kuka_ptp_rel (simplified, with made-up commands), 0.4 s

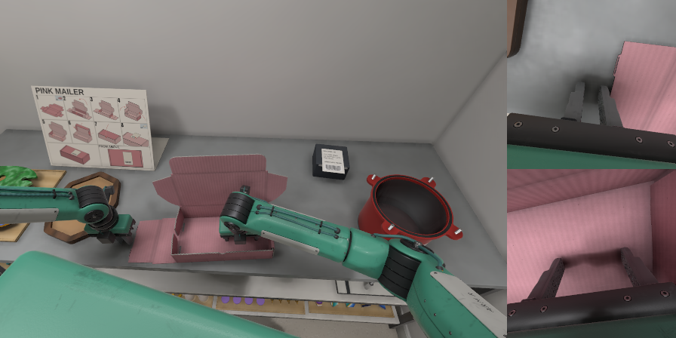R joints 48 0 -87 88 40 -88 69, 438 150 816, 14 5 -99, 31 -95 0, 80. L joints 68 87 -116 115 63 -48 57, 329 496 812, 1 1 -100, 30 -95 -1, 20. Torso joints 736. Base. Head 16 49. Camera 125 22 1524, 63 18 -75, 27 -96 0

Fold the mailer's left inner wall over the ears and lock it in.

R: PTP_REL {A1 -0.06, A2 0.15, A3 0.20, A4 0.10, A5 0.11, A6 0.12, A7 0.08}
R: GRIP(80.4)
L: PTP_REL {A1 0.31, A2 -0.01, A3 0.48, A4 0.92, A5 -0.09, A6 -1.07, A7 0.67}
L: GRIP(20.8)
